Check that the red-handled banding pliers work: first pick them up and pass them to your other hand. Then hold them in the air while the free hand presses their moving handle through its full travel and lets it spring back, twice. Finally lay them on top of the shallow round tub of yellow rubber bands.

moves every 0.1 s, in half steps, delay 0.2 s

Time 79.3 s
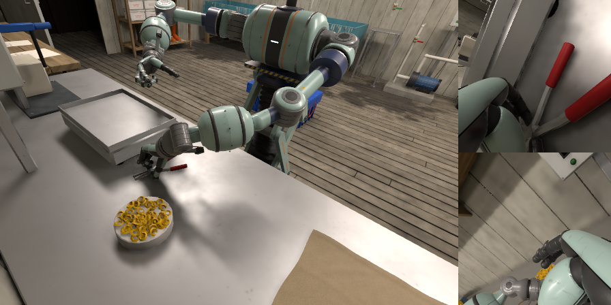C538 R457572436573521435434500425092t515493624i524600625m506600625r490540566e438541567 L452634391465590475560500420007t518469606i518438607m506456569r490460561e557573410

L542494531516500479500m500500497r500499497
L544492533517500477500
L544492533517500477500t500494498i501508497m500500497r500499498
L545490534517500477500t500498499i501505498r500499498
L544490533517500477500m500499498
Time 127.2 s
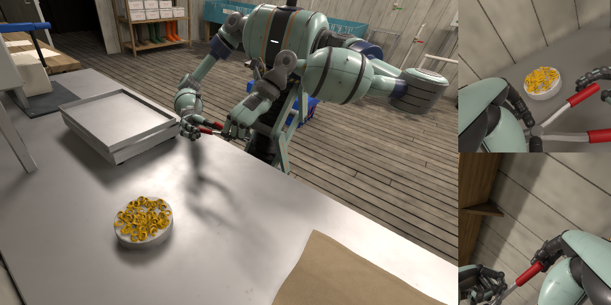C538 R497595399575490434434479428081t515496624i524592626m507593625r490540566e468612530 L516589384489598513566498575007t518468606i518438608m506455563r490457555e623546387

Rt501496499i500505500m500505500
hold
Rt500499500
Rt500501500
Rt499503501
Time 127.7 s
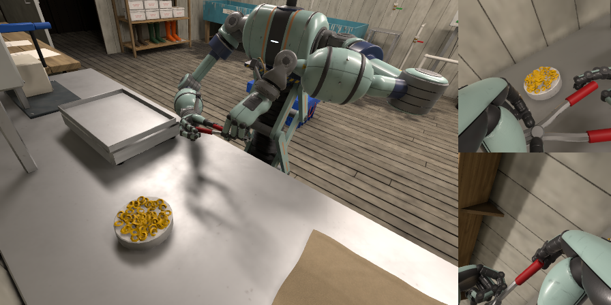C538 R497595399575490434434479428094t516490623i524599626m507599625r490540566e468612530 L516589384489598513566498575007t518469607i518439607m506455563r490457555e623546387

Rt499504501
Rt499501501i499501500m500502500
Rt500497499i499505499m500505500 L504496500
Rt500496499 L509494496
L518494487
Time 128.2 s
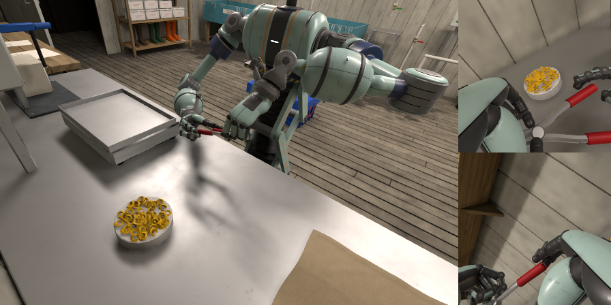C538 R497595399575490434434479428093t515492624i524600626m507600626r490540566e468612530 L516589384489598513566498575007t518469607i518439607m506455563r490457555e623546387

L526492479
Rt500501500 L529492474
Rt500501500 L530492472501498502500
R504490505 L515498471503494501500
R505480509 L494506468505490502500
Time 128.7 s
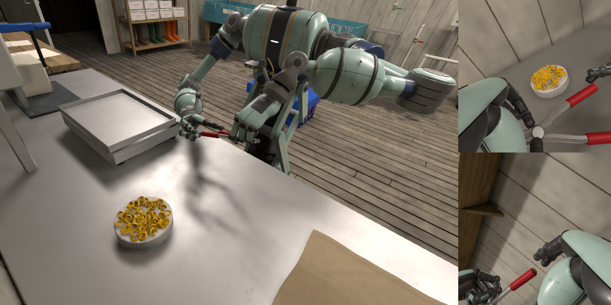C538 R497595399575490434434479428096t515490624i523605625m507604625r490540566e468612530 L522588378488598513566498575007t518469607i518439607m506455563r490457555e628546388

R507468514 L471516468508484504500t501489494i502509496
R510458520 L453524466510478505500e431510487
R511450530 L444528465511474507500
R510444539 L442526466511474507500
R509438548 L442526466511474507500
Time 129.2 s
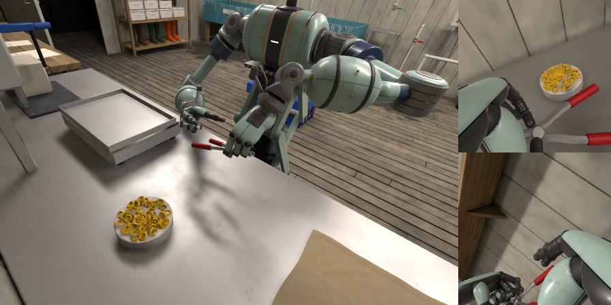C538 R498588402575490434434479428096t515490623i523605625m507604625r490540566e469614531 L515592369484597518555494583007t518469607i519439607m506455563r490457555e624548387

R509436552 L442526466511474507500
R507444548 L442528466512472508500
R506458538 L442528466512472508500
R505476524 L442528466513474506500
R504488509 L442526466513474506500e404516517
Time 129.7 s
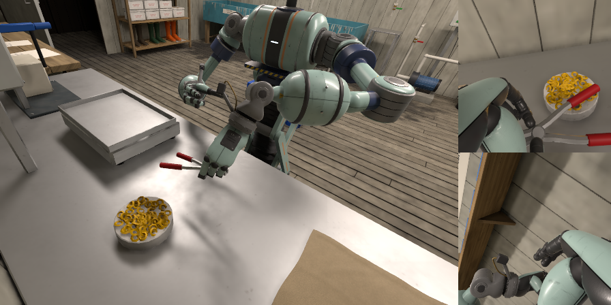C538 R499574413575490434434479428096t515490623i523605625m507604625r490540566e472618538 L501599360474594523536487592007t518469607i519439607m506455563r490457555e607552387

L443526468511474507500
L445526467511474507500
L448526470511474507500
L452522473509476507500
L463516482507482506500
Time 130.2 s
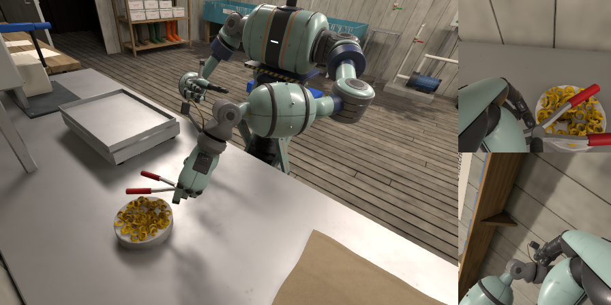C538 R499571415575490434434479428096t515490623i523605625m507604625r490540566e472617539 L483608350463589527512476596007t518469607i519439607m506455563r490457555e587556390

L477510489505488502500
L490504497503492501500
hold
hold
hold
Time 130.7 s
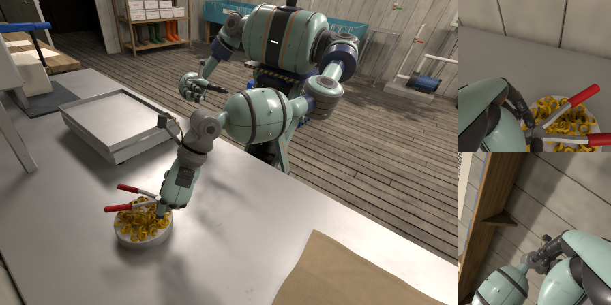C538 R499571415575490434434479428096t515490623i523605625m507604625r490540566e472618539 L474612345457586527500470595007t518469607i519439607m506455563r490457555e572558396

hold
L507504506t501489493i501509496
L506514504501498502500
L508526504503498501500
L508532504503498501500
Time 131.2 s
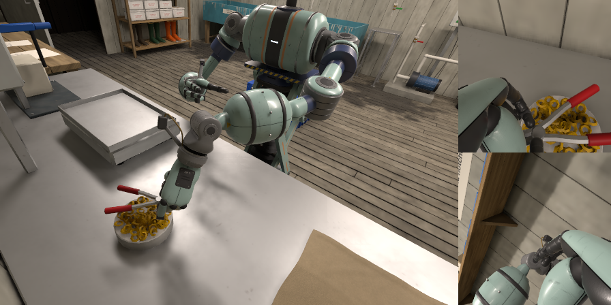C538 R499571415575490434434479428096t515490623i523605625m507604625r490540566e472617539 L474613345457586527500471596007t518469607i519439607m506455563r490457555e572558396

L506530504
L507524506501498502500
L509516507
L510510509
L509506512
